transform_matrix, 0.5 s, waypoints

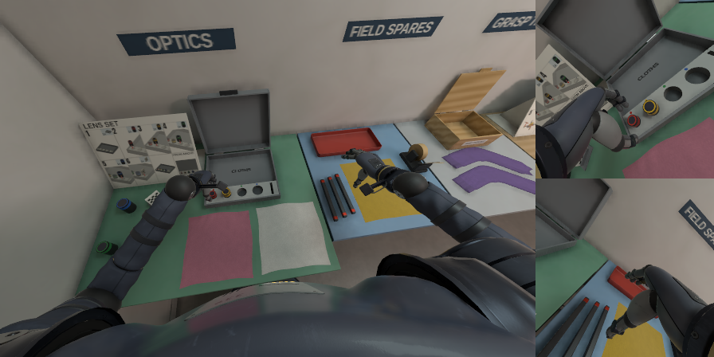R 458 -380 962, 34 4 -94, 93 10 34, 96, tips 15 -12 123, 21 106 124, 4 106 125, -13 107 122, -28 104 102. L 488 153 903, -1 0 -100, -99 11 1, 56, tips 15 -11 124, 24 -82 125, 7 -82 125, -10 -40 61, -22 -41 55. Base. Head -9 57. Camera 120 -11 1509, 54 -9 -84, -16 -99 0
right matrix: -0.104 0.935 0.340 0.458 0.995 0.097 0.035 -0.380 0.000 0.342 -0.940 0.962; gripper: 0.096; thumb: 0.015 -0.012 0.123; index: 0.021 0.106 0.124; middle: 0.004 0.106 0.125; ring: -0.013 0.107 0.122; little: -0.028 0.104 0.102
left matrix: -0.106 -0.994 -0.010 0.488 -0.994 0.106 0.005 0.153 -0.003 0.010 -1.000 0.903; gripper: 0.056; thumb: 0.015 -0.011 0.124; index: 0.024 -0.082 0.125; middle: 0.007 -0.082 0.125; ring: -0.010 -0.040 0.061; little: -0.022 -0.041 0.055
base: 0.000 0.000 0.000
head: -0.157 0.993

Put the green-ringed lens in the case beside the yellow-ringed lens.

right matrix: -0.103 0.935 0.340 0.458 0.995 0.097 0.035 -0.380 -0.001 0.342 -0.940 0.963
left matrix: 0.290 -0.957 -0.011 0.423 -0.957 -0.290 -0.001 0.337 -0.003 0.011 -1.000 0.907; gripper: 0.058; thumb: 0.016 -0.010 0.124; index: 0.024 -0.083 0.125; middle: 0.007 -0.083 0.125; ring: -0.010 -0.040 0.066; little: -0.021 -0.039 0.059
